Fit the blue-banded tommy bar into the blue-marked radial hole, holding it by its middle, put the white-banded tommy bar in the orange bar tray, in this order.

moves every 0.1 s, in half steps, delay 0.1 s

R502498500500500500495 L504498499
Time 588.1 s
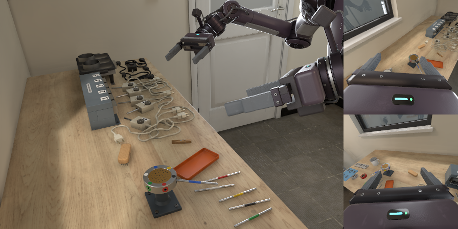C529 R505584492438531428426509567110e620581538 L527561365416540537547522585110e638570301

R503506485501504496500
R505518462502508489486
R506530440502514481500
R507538423503520477484
R509544412503522473500 L502500498
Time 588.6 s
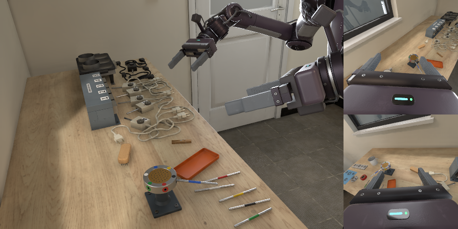C529 R505589483437539433433516573089e620583537 L528561365416540537547522585110e638570301

R508546411503522473491
R508546411505522473500
R508544411505522473492
R509544412504522471500
R511546414504522471491e396500493
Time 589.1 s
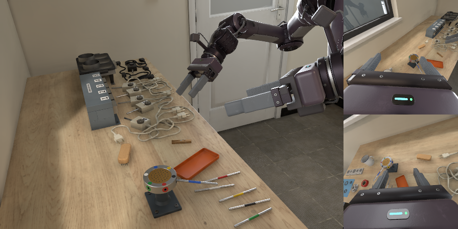C529 R506602458437558448456528585070e610583537 L527561365416540537547522585110e638570301

R511548416505522473500e394522462
R509544416503522473500e397542433
R511544416503522473491e403554407
R513544412505520473500e406550389
R514544409505520473491e401524388
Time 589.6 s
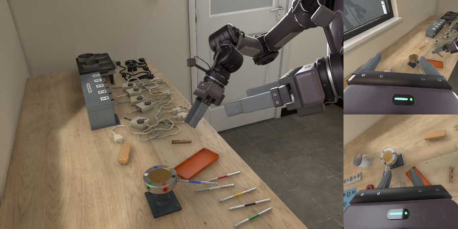C529 R508614437444574462481533592052e583590525 L527561365416540537547522585110e638570301

R512542410502522471500e398496399
R513542412503522473493e394464413
R512538420503520475500e399440425
R510532437503516477496e422442436
R509522455503512483500e451460449
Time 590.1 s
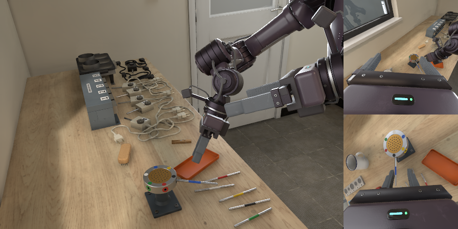C529 R511627411460588476510531595032e556587499 L527561365416540537547522585110e638570300

R508512472500508490500e471474467
R506504489e485484487
Re493490497
hold
R502500502
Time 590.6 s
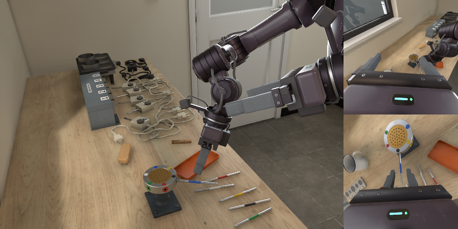C529 R512630405465591478517529594032e548580492 L528561365416539537547522585110e638570300

hold
hold
hold
R503498504
R503496505
hold
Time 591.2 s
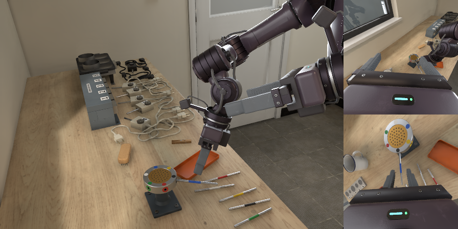C529 R512630405465591478516529594032e548580492 L527561365416540537547522585110e638570300

R502498502
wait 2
R497514496500502500495e495492497
R491530494500502500491e491488498
R486536493500500500500e495496497
R486536493500500500488
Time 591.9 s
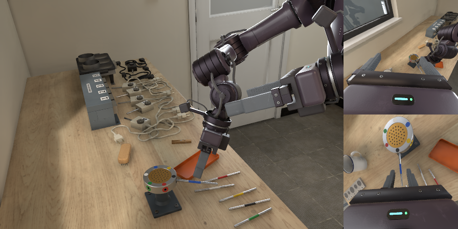C529 R511633404465591478517529594032e547578492 L527561365416539537547522585110e638570300

R491532494
R493524497
R496512499
hold
hold
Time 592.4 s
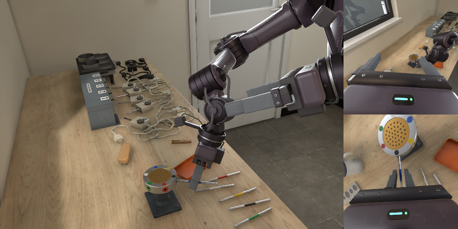C529 R508641402465591479517529594020e548580491 L527561365416540537547522585110e638570300

R503498504500500500480
hold
hold
hold
hold
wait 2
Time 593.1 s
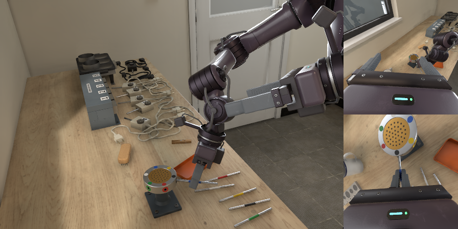C529 R508641402465591479517529594005e548580492 L527561365416540537547522585110e638570300

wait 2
R512500500
R524498499
R531498500500498500500
R523496503500496500500
R519494512504488497500
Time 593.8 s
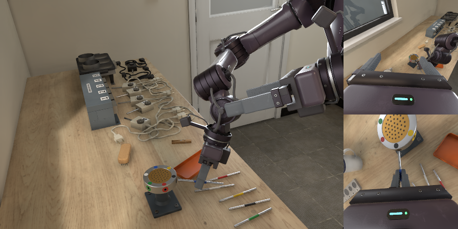C529 R512641402465591478516529594005e548580492 L527561365416539537547522585110e638570300

R513492522507478496500
R508490529509470496500
R507490535509466496500e489468525
R504488538510464498500e485458528
R502490538512464500500e485458526
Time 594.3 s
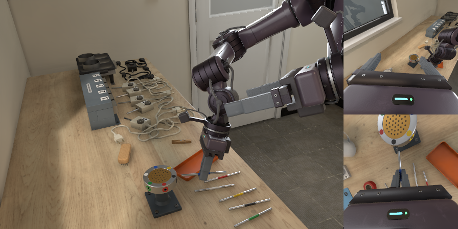C529 R515639408472593478496522597005e547576497 L527561365416540537547522585110e638570300

R499492537512466500500e486460523
R495492538511466502500e492466522
R491492537511464504500e499478523
R489492537509464504500
R487492535509466504500
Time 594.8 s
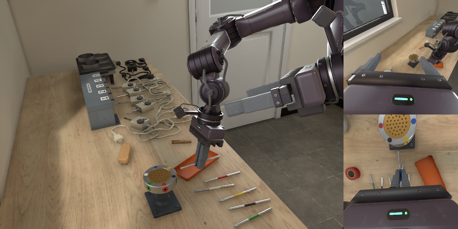C529 R513637419478596480460510591005e545567504 L527561365416540537547522585110e638570300

R484494534509466506500
R482496532509466506500
R480496531509466506500
R479496529510464508500
R475498530508464509500
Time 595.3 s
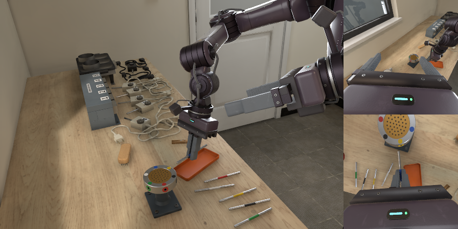C529 R508636427479596481432500573005e546563509 L527561365416540537547522585110e638570300

R473498526506466509500
R472498524506466509500
R472500522506464511500
R469502519506464511500
R469502517504466511500
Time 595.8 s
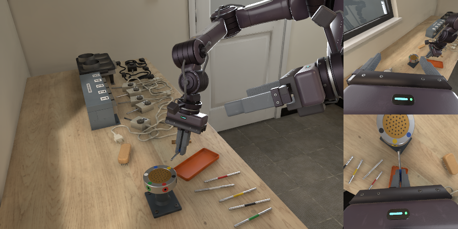C529 R500636434477595480412488546005e547560514 L527561365416540537547522585110e638570300

R466502513502466512500
R466502511502464512500
R465504509502464512500
R466504505502466512500
R466506503500466512500
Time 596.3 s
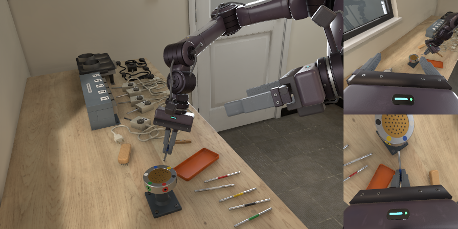C529 R490637437475594475404478514005e547558515 L527561365416540537547522585110e638570300

R465506501500464512500
R465504499500464512500
R466504495498466511500
R469506490496466511500
R478504490498470511500
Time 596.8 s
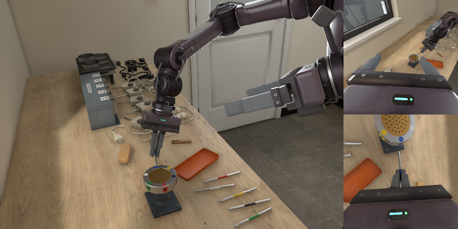C529 R480639436475591466407467482005e546558514 L527561365416540537547522585110e638570300

R486502493500478508500
R495500487499488504500
R498500482
R500500488500498500500
R502498498
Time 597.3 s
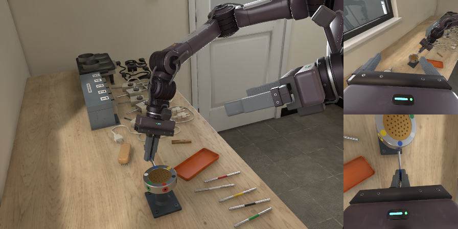C529 R476640432476589462412463470005e545558510 L527561365416540537547522585110e638570300

hold
hold
hold
R504498497
R505500495
R505500493
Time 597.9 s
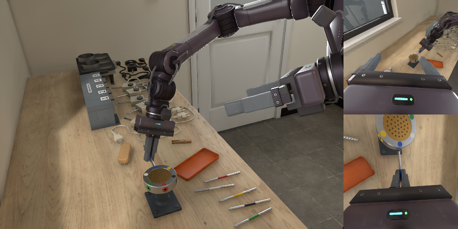C529 R476640432476589462412463469005e544558510 L527561365416540537547522585110e638570300

hold
R504498497
R504498497
R505498495
R505498495
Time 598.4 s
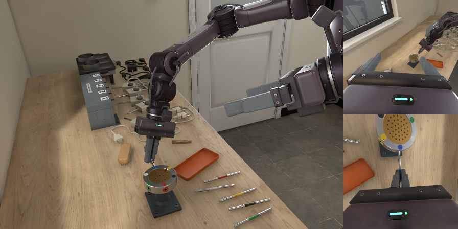C529 R477640431476589462412463469005e544558509 L527561365416540537547522585110e638570300

hold
hold
hold
hold
R504498497
